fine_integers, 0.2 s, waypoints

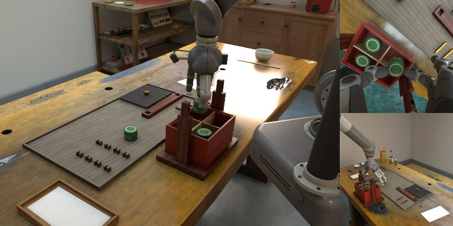R 395 202 158, 3 -1 -100, 96 -28 3, 35, tips 0 -31 158, 30 95 176, 0 27 161, -30 96 176. Base. Camera -400 562 567, 84 -27 -47, -29 -96 4
39462,20173,15781,24913,18700,287,3457,0,-3100,15843,3034,9504,17597,0,2687,16054,-3034,9605,17612,0,0,0

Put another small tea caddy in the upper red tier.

39490,20217,12384,24836,18745,330,2004,0,-2298,15506,3034,9464,17615,0,1461,15444,-3034,9595,17620,3,-1,10
